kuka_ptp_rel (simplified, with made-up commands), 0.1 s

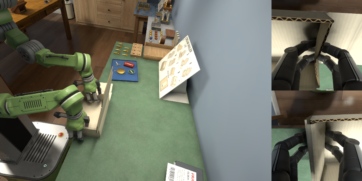R joints -10 -14 68 50 50 -132 -33, 496 -114 841, -1 3 -100, -3 100 3, 36, tips 18 -25 147, 18 27 147, -18 28 147, -18 -19 147. L joints -15 -22 72 55 35 -115 -34, 509 95 845, 20 0 -98, -6 100 -1, 0, tips 18 5 144, 18 -7 145, -18 -6 144, -18 6 145. Torso joints 697. Base. Camera 716 -446 1495, 1 71 -70, 99 10 12

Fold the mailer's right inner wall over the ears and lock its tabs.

R: PTP_REL {A1 1.61, A2 -0.37, A3 0.24, A4 0.01, A5 2.34, A6 0.45, A7 -1.06}
R: GRIP(0.0)
R: SET_thumb({thumb_x 0.0, thumb_y 13.8, thumb_z -6.5})
R: SET_index({index_x 0.0, index_y -19.3, index_z -9.9})
R: SET_middle({middle_x 0.0, middle_y -19.1, middle_z -9.7})
R: SET_ring({ring_x 0.0, ring_y 18.6, ring_z -10.9})
